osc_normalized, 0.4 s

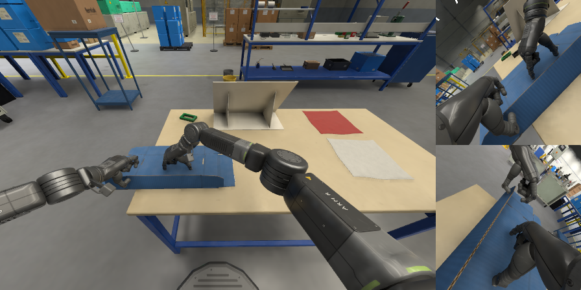R 509 183 14, 1 2 -100, -2 100 2, 70, tips 15 -13 122, 15 100 125, 6 44 74, -10 40 66, -21 39 59. L 454 338 49, 26 -7 -96, -93 24 -27, 27, tips 18 -18 107, 17 -76 108, 6 -44 74, -10 -40 67, -21 -39 60. Base. Head 0 39. Camera 117 1 534, 72 0 -69, 0 -100 0

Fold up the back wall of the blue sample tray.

[0.000, 0.000, 0.000, 0.000, 0.000, 0.000, -0.14, 0.000, 0.000, 0.000, 0.000, 0.000, 0.000, 0.000, 0.000, 0.000, 0.000, 0.000, 0.000, 0.000, 0.000, 0.000, 0.043, 0.002, -0.008, 0.000, 0.000, 0.000, 0.48, 0.000, 0.000, 0.000, 0.000, 0.000, 0.000, 0.000, 0.000, 0.000, 0.000, 0.000, 0.000, 0.000, 0.000, 0.000, 0.000, 0.000, 0.000, 0.000, 0.000]
